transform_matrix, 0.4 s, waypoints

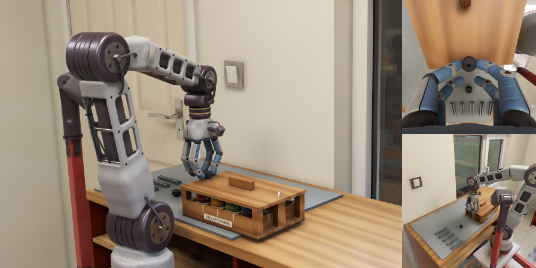R 572 86 110, 0 0 -100, -100 -9 0, 23, tips 18 -19 148, 18 20 147, -18 18 147, -18 -18 147. Base. Camera -418 -1314 601, 56 80 -22, 81 -59 -5
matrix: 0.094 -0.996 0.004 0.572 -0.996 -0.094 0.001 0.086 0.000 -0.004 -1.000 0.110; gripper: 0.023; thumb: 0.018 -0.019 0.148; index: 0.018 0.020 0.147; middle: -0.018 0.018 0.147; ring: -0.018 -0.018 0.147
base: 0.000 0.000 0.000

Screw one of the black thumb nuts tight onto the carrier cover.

matrix: -0.149 -0.989 0.004 0.577 -0.989 0.149 -0.001 0.086 0.000 -0.004 -1.000 0.110; gripper: 0.006; thumb: 0.018 -0.002 0.140; index: 0.018 -0.004 0.137; middle: -0.018 -0.003 0.137; ring: -0.018 0.003 0.137
